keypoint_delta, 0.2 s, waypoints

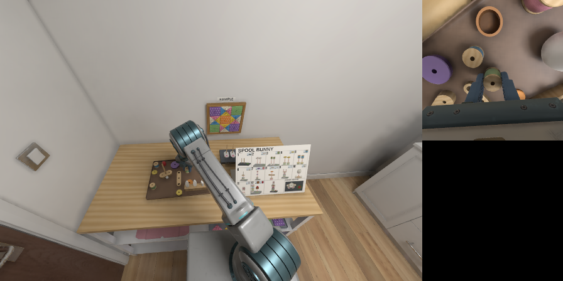R -156 818 568, 1 100 -1, 93 -1 -36, 30. Base. Camera 1618, 0 70 72, 100 0 0

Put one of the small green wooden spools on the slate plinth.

R517468510527500489472501511 B500500500
